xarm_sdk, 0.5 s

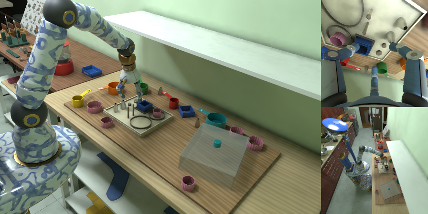R 531 9 972, 23 5 -97, 12 99 8, 79, tips 0 -48 147, 41 23 147, -41 23 147. Base. Camera -218 -804 1585, 65 55 -52, 68 -73 6
arm.set_servo_cartesian([531.0, 8.9, 971.5, 175.0, 13.0, 172.0])
arm.set_gripper_position(471)
arm.move_thumb(0.0, -48.2, 147.2)
arm.move_index(40.7, 23.5, 147.1)
arm.move_middle(-40.7, 23.5, 147.2)
base.move(0.0, 0.0, 0.0)

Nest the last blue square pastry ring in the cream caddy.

arm.set_servo_cartesian([613.2, -79.0, 967.0, 176.2, 20.1, 174.2])
arm.set_gripper_position(522)
arm.move_thumb(0.0, -51.9, 147.1)
arm.move_index(44.4, 26.1, 147.0)
arm.move_middle(-44.5, 26.0, 146.7)
base.move(0.1, 0.0, 0.0)
